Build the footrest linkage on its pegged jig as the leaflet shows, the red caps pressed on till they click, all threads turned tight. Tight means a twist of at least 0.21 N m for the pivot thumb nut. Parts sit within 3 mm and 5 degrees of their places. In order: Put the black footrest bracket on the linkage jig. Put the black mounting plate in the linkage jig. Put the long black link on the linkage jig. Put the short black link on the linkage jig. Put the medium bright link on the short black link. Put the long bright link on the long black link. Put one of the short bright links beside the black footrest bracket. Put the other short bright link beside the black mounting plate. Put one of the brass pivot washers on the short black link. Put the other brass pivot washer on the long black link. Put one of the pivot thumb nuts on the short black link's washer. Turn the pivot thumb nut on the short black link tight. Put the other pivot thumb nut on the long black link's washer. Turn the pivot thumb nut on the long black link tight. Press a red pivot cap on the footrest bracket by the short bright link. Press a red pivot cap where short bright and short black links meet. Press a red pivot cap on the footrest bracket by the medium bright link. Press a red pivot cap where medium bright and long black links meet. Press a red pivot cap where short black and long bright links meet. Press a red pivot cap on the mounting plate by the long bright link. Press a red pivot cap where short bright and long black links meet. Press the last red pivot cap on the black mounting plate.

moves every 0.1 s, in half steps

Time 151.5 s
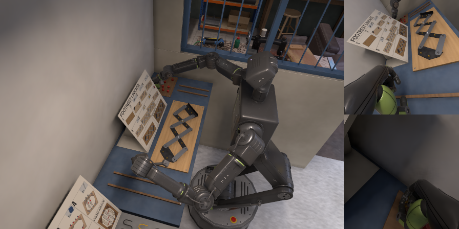C545 R477785594500600500404500527000t517540606i520550607m506544570r490540563l479539557e573714591 L474755412500600500516500401018t517476606i517430608m506457574r490460566l479461560e538742371

R507496492m500500497r500500497l500500498
R507496487m500500497r500500497l500500498
R506498489m500500497l500501498
Rr500501498
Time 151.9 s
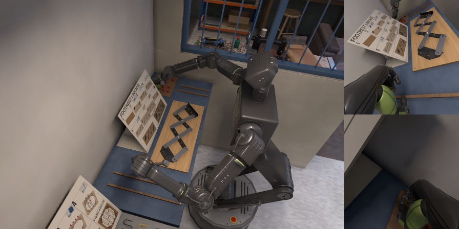C545 R478785592500600501404500527000t517540606i520550608m506544566r490540559l479540554e574713591 L474755412500600500516500401018t517476606i517430608m506457574r490460566l479461560e538742371

Rt500502499i500498499m500501498l500501499
Rm500500501r499501500
R503498499i500499499l500500501
Rm500500502r500500501
R503496499m500500502r500500501
R502488501t500499500i500502500m500500502r500500502l501500502
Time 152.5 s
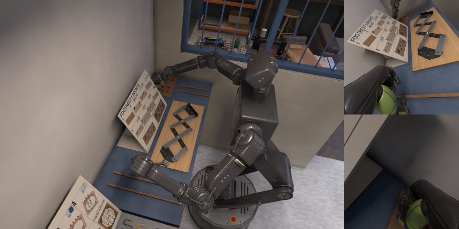C545 R479785591500600500404500527000t517539606i519551608m506544567r490541560l478540554e574713591 L474755412500600500516500401018t517476606i517430608m506457574r490460566l479461560e538742371

R503480503t500494500i499509500m500500505l500500502
R506476506t500490501i498513500m500500505r500500502
R510478514m500500505r500500502l500500502
R513484524t500495500m500500502r500500502
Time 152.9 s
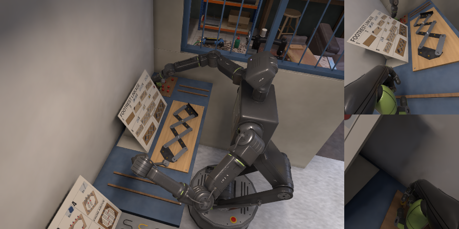C545 R480780594500600500404500527009t517530607i518564608m506544573r490541562l478540557e576712592 L474755412500600500516500401018t517476606i517430608m506457574r490460566l479461560e538742371

R513494530m500500502r500500502l500500502
R510502525r500500502
R506506513r500500502l500500501
R502506505
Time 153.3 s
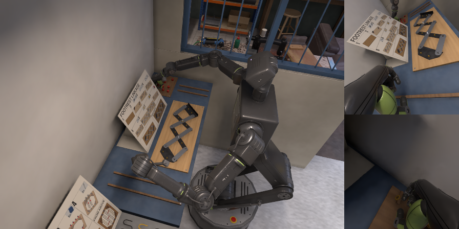C545 R481781598500600500404500527010t517529606i518565608m507544574r490541565l478540558e578712593 L474755412500600500516500401018t517476606i517430608m506457574r490460566l479461560e538742371

R502506501r500499501
R500502494r500499501l501499501
R499500491
R500498489
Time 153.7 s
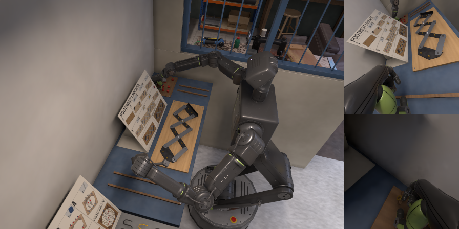C545 R481782597500600500404500527010t517529606i518565608m507544574r490540566l479539559e578713593 L474755412500600500516500401018t517476606i517430608m506457574r490460566l479461560e538742371

R501498492
R501498492e492496497
R499498491e497494497
R499496491e497496497
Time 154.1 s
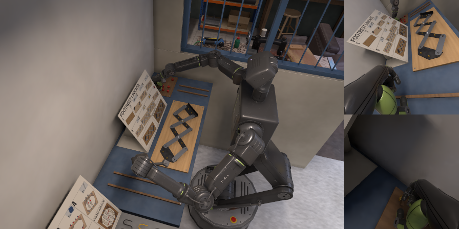C545 R480782595500600500404500527010t517529606i518565608m507544574r490540566l479539559e577712593 L474755412500600500516500401018t517476606i517430608m506457574r490460566l479461560e538742371

R500496494
R501498496
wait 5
R503498499
hold
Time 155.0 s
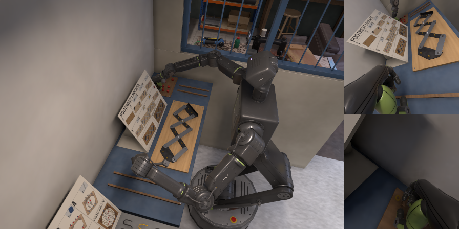C545 R480782595500600500404500527010t517529606i518565608m507544574r490540566l479539559e577712593 L474755412500600500516500401018t517476606i517430608m506457574r490460566l479461560e538742371

hold
hold
R483500494
R468504489
R474510491
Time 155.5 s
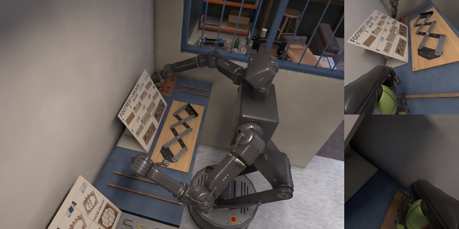C545 R477783594500600500404500527010t517529606i518565608m507544574r490540566l479539559e573713590 L475755412500600500516500401018t517476606i517430608m506457574r490460566l479461560e538742371

R491514497
R500510500499500502500
hold
hold
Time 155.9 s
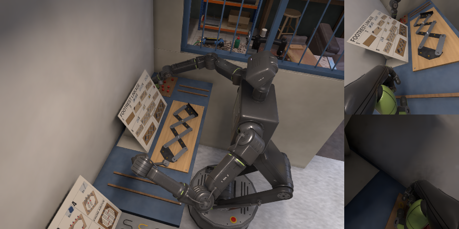C545 R475785593500600500404500527010t517529606i518564607m507544574r490540566l479539559e572714589 L475755412500600500516500401018t517476606i517430608m506457574r490460566l479461560e538742371

hold
Rt500505500i500496501
hold
Ri500496500
R503502499i500495500
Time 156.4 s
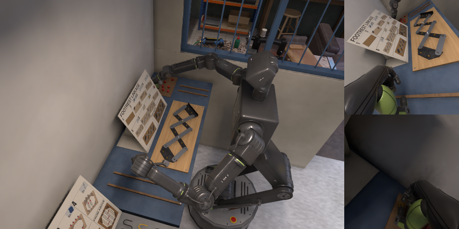C545 R475785593500600500404500527004t517534606i518561608m507544574r490540566l479539559e572714589 L474755412500600500516500401018t517476606i517430608m506457574r490460566l479461560e538742371

Rt500501500
Rt500499500i500500501
Rt500500499i500499499m500500499r500500499
Rt501502498i501498498m500500497r500500497l500500497
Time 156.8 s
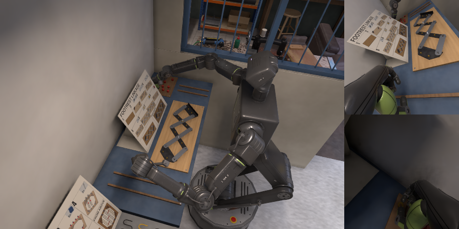C545 R475785593499600500404500527003t517534606i518559608m507544574r490540566l479539559e572714589 L474755412500600500516500401018t517476606i517430608m506457574r490460566l479461560e538742371

R503500499t501503498i501496498
Rm500500497r500500497l501500497
Ri500496499m500500497r500500497l501501498
Rm500500497l501501498
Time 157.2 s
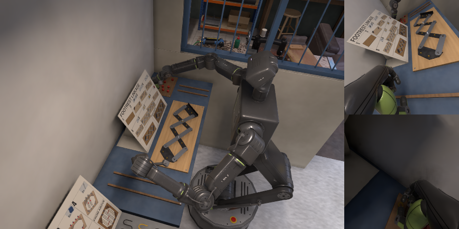C545 R475785593500600500404500527003t518534606i519559607m507544570r490540562l479540556e571714589 L474755412500600500516500401018t517476606i517430608m506457574r490460566l479461560e538742371

Rm500500497r500500497l500500498
R503498499m500500497l500500498
R503488499
R503474499m500500497r500501498l500501499
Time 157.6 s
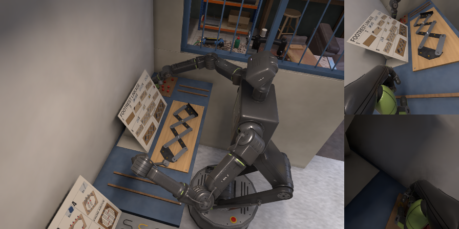C545 R475784593500600500404500527003t518534606i518559608m507544566r490540559l479540553e572714589 L474755412500600500516500401018t517476606i517430608m506457574r490460566l479461560e538742371

R502450501t500503499m500501498l500501499
R507428498t499502499i500497499m500501500r500502500l500501500
R522418485m500500502l500500501
R541418468r500501502
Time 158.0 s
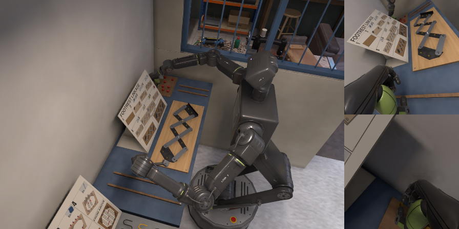C545 R477771592500600500404500527003t517534606i518559608m507545566r490542559l478541553e575709592 L474755412500600500516500401018t517476606i517430608m506457574r490460566l479461560e538742371

R561438454m500499502l501499501
R575462444
R582484436t501502499e552486522 Le496500501
R581494431i501497498
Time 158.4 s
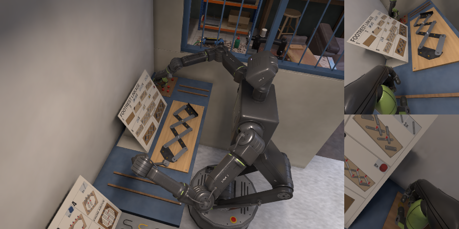C545 R491762580499600500404499527003t517534606i518559608m507543567r490542560l479540554e587704598 L475755412500600500516500401018t517476606i517430608m506457574r490460566l479461560e538742371

R577500425499500497500t501503499i501496498m500501499r499500499
R570498421i501495498m500501498r499500498l500501499
R560500413t500504498
R548500407m500500498l500501499
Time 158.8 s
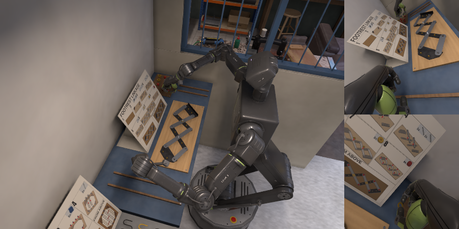C545 R506762563499600500404499527003t518533607i519558608m507544566r490542559l478541553e593704600 L475755412500600500516500401018t517476606i517430608m506457574r490460566l479461560e538742371

R533500399r500501499l500500499e457498485
R524500396e438496476
R519500397e432498472
R519500397e423500460
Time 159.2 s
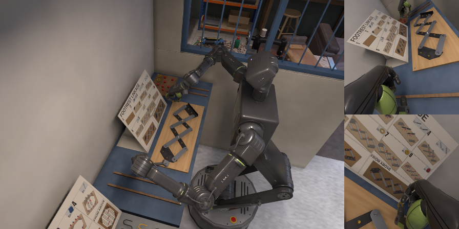C545 R511762542500600500404500527003t517533607i518558608m507544565r490543558l478541552e582704596 L474755412500600500516500401018t517476606i517430608m506457574r490460566l479461560e538742371

R519498397e420500455
R517498396e415504445
R517498398e416504437
R517498398e417504428
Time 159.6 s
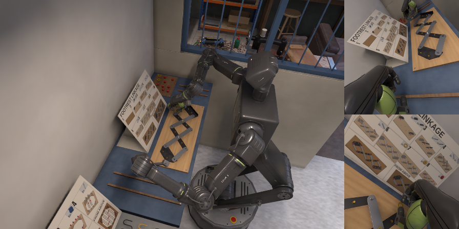C545 R514762519500600500404500527003t517533607i518558608m507544565r490543558l478541552e564704584 L474755412500600500516500401018t517476606i517430608m506457574r490460566l479461560e538742371

R517500398e420506419
R515500397e426508410
R516504400e433506407
R516514406
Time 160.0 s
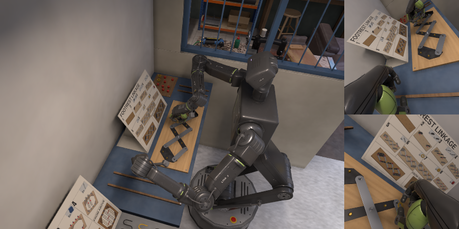C545 R517763497500600500404500527003t517533607i518558608m507544565r490543558l478541552e548706566 L474755412500600500516500401018t517476606i517430608m506457574r490460566l479461560e538742371

R512534430
R508552458
R506552483
R503542497
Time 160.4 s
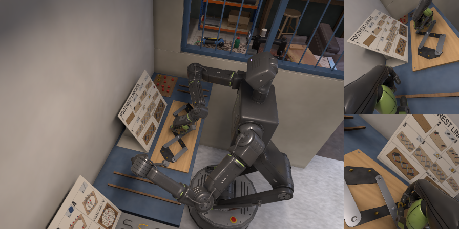C545 R519772486500600500404500527003t517533607i518558608m507544565r490543558l478541552e542713555 L474755412500600500516500401018t517476606i517430608m506457574r490460566l479461560e538742371

R502522501
hold
R502498501
hold
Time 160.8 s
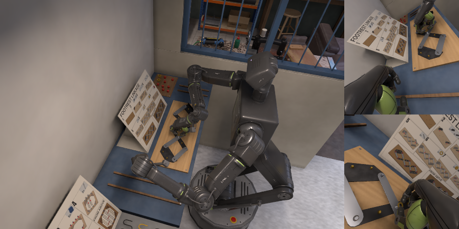C545 R519776486500600500404500527003t517533607i518558608m507544565r490543558l478541552e543715554 L474755412500600500516500401018t517476606i517430608m506457574r490460566l479461560e538742371

hold
hold
R501498503
hold
R501498503
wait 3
R501500503
R501502503
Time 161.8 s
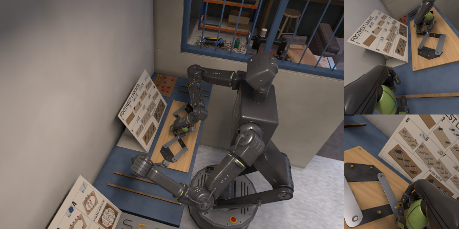C545 R518776486500600500404500527003t517533607i518558608m507544565r490543558l478541552e543715555 L474755412500600500516500401018t517476606i517430608m506457574r490460566l479461560e538742371

R503504503502500501500
R504504501
R502506501
R502508501
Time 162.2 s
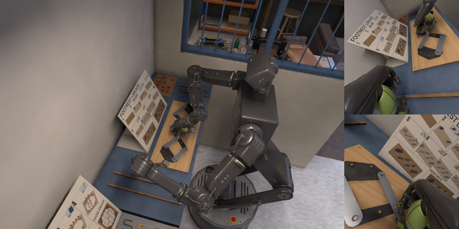C545 R518777486500600501404500527003t517533607i518558608m507544565r490543558l478541552e543716554 L474755412500600500516500401018t517476606i517430608m506457574r490460566l479461560e538742371

R502508501
R502508501
R501508503
R501508503
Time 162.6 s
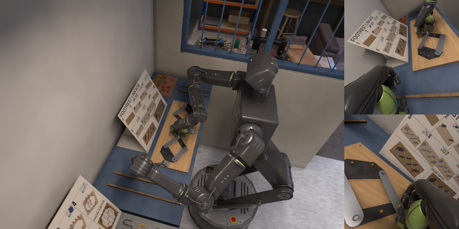C545 R518779486500600501404500527003t517533607i518558608m507544565r490543558l478541552e543717554 L474755412500600500516500401018t517476606i517430608m506457574r490460566l479461560e538742371

R501508503e500502500
R504508501e499498497
R502504501
hold
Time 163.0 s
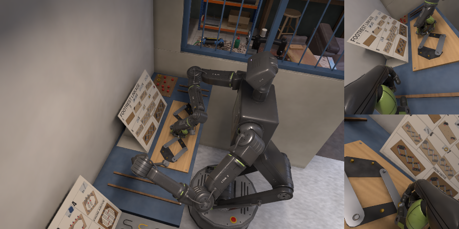C545 R518781486500600501404500527003t517533607i518558608m507544565r490543558l478541552e543717554 L474755412500600500516500401018t517476606i517430608m506457574r490460566l479461560e538742371

hold
hold
Rt500502499i500498499
R502496501t500499500i500499500
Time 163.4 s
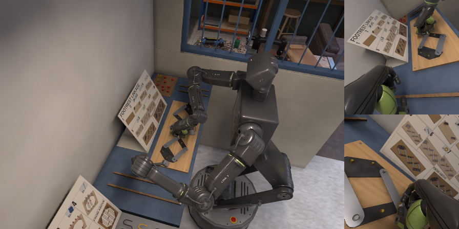C545 R518781486500600501404500527003t517533607i518558608m507544565r490543558l478541552e543717554 L474755412500600500516500401018t517476606i517430608m506457574r490460566l479461560e538742371

R502494501t500498500i500502500
R504492501t500497500i500503500
R503486503t500499500i500504500m500500502r500499502l500500501
R501478503m500499505r500498503l501498503
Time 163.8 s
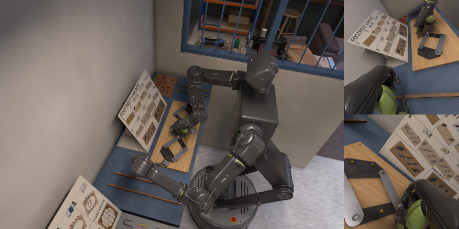C545 R518779486500600501404500527007t517531607i518562608m507544566r490542559l478541553e543716554 L474755412500600500516500401018t517476606i517430608m506457574r490460566l479461560e538742371

R502464501t500501500m500500506r500499503l501497503
R504454501m500500506l501498503
R501454503m500500505r500500502
R501464503r500500502l500500502
